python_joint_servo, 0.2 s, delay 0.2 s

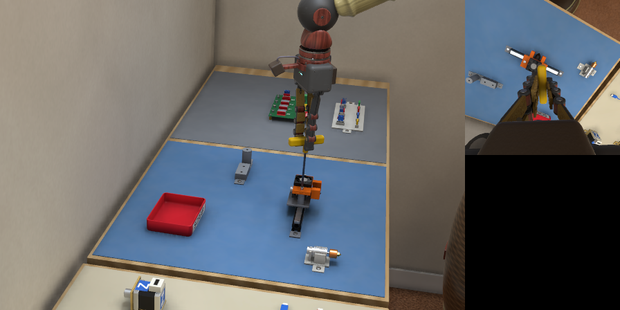R joints -30 -4 41 79 0 65 168, 502 272 192, 0 -1 -100, -67 75 0, 14. Torso joints 134. Camera 54 1682 844, 36 -83 -43, -91 -42 4
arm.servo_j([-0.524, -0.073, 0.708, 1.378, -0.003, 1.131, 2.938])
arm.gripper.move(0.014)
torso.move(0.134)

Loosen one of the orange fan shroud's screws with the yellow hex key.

arm.servo_j([-0.524, -0.074, 0.716, 1.384, 0.002, 1.112, 2.901])
arm.gripper.move(0.000)
